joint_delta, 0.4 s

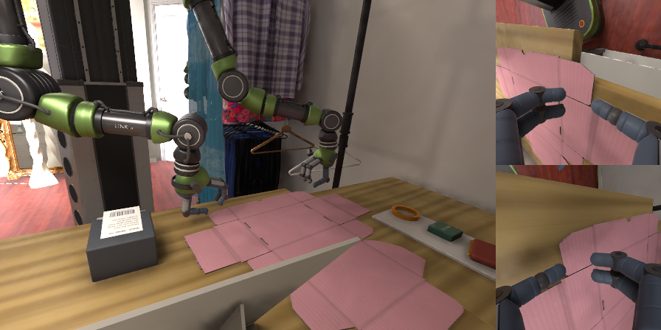R joints -42 -7 92 3 -93 -26, 329 66 840, 13 55 -83, 38 74 55, 29, tips 0 -24 130, 12 23 130, -12 23 130. L joints 33 17 64 0 -73 -145, 470 410 840, -16 -54 -83, 35 75 -56, 30, tips 0 24 129, 12 -23 130, -12 -23 131. Torso joints 768. Base. Camera 755 -370 1174, -55 77 -32, 80 60 4

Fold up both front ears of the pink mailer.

R502510452500538496501t500500500i500501501m500501501 L497508448499544504501t500501500i500500500m500500500 B500500500
